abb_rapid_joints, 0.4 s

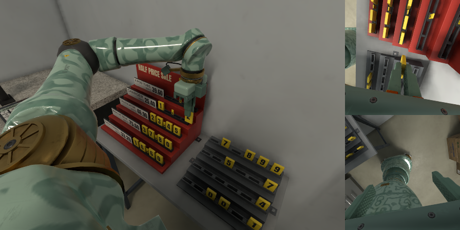R joints 135 41 -80 117 -97 133 -144, 313 -153 427, 0 0 -100, 0 -100 0, 110. L joints 112 78 -100 110 -123 113 -79, 418 415 209, 0 0 -100, 96 29 0, 7. Torso joints 323. Base. Head 56 38. Camera 120 72 552, 44 65 -62, 83 -56 0
T_ROB_R: MoveAbsJ [134.8,40.7,-79.9,117.2,-96.5,132.8,-143.9], vmax, fine, tool0;
T_ROB_R: g_MoveTo 110.0;
T_ROB_L: MoveAbsJ [112.3,78.1,-100.4,109.8,-122.8,113.4,-78.7], vmax, fine, tool0;
T_ROB_L: g_MoveTo 6.8;
Set_torso [323.3];
Set_base [0.0,0.0,0.0];
Set_head [56.1,38.3];

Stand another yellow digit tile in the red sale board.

T_ROB_R: MoveAbsJ [134.8,40.7,-79.9,117.1,-96.5,132.8,-143.9], vmax, fine, tool0;
T_ROB_L: MoveAbsJ [119.3,81.5,-100.2,96.3,-130.3,126.3,-102.6], vmax, fine, tool0;
T_ROB_L: g_MoveTo 0.0;
Set_base [0.0,-0.1,0.0];
Set_head [56.0,38.3];
